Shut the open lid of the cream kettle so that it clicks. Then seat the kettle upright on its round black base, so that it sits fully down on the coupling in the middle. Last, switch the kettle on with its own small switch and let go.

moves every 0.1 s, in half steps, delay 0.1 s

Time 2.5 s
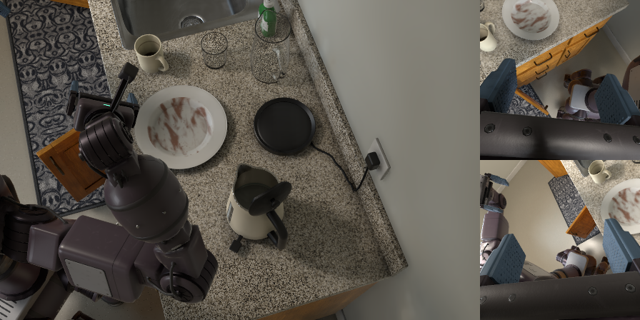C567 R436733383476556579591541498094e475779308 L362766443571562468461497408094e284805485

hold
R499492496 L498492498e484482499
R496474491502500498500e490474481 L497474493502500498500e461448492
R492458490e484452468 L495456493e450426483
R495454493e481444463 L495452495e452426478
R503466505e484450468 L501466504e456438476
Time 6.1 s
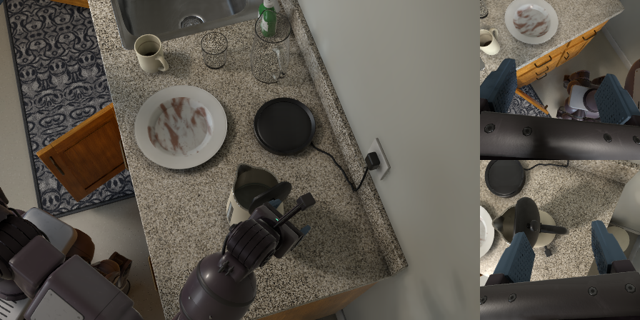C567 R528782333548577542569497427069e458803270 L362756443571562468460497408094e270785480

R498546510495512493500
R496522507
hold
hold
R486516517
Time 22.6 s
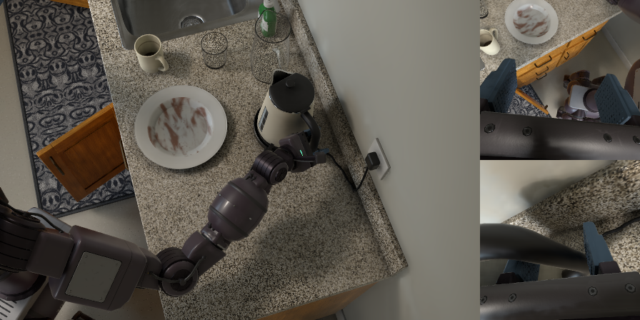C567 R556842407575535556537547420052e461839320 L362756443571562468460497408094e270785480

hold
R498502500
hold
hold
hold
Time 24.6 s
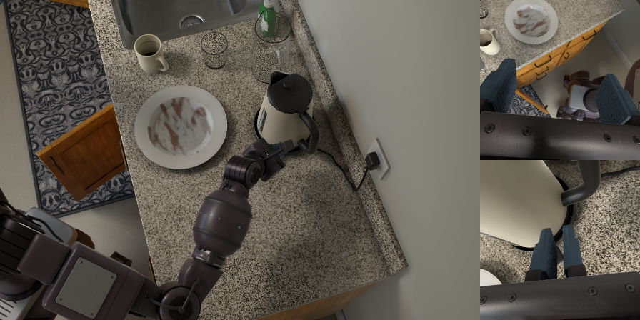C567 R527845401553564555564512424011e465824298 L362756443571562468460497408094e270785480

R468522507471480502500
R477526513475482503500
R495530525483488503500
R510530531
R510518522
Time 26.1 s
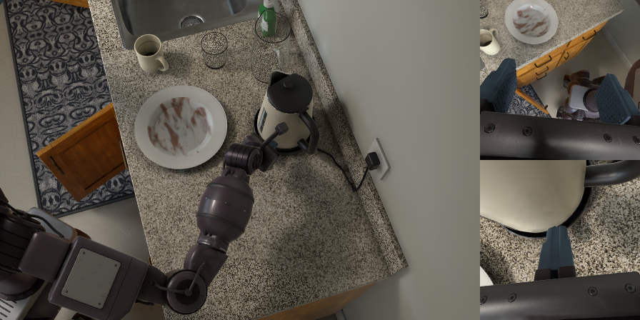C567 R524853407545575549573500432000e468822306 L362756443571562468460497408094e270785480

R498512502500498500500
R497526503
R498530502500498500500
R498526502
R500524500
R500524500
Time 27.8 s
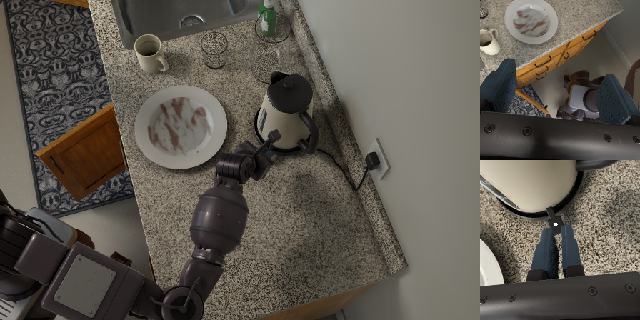C567 R519845397545574550574500433016e467815294 L362756443571562468460498408094e270785480

R479464463500500500535e493458458
R490480479e494480478
hold
hold
hold
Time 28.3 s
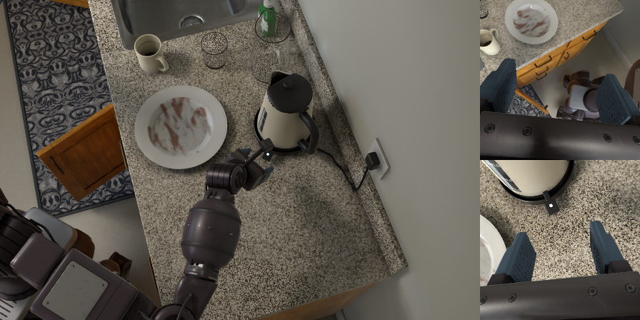C567 R514837388545574550574500433066e465807284 L362756443571562468460498408094e270785480

hold
hold
hold
R500500500
hold
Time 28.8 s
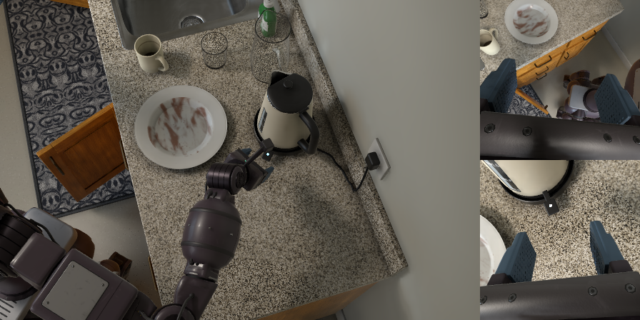C567 R514837388545574549574500433066e465807284 L362756443571562468460498408094e270785480

hold
hold
hold
hold
hold
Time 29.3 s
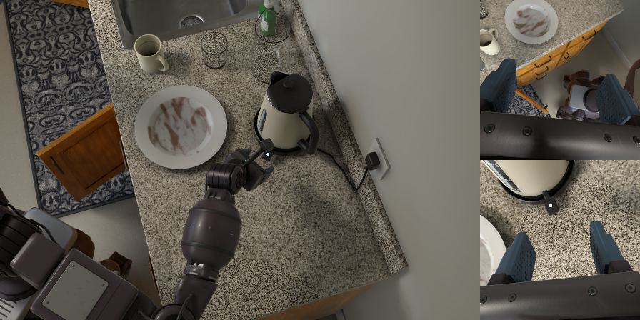C567 R514837388545574549574500433066e465807284 L362756443571562468460498408094e270785480

done
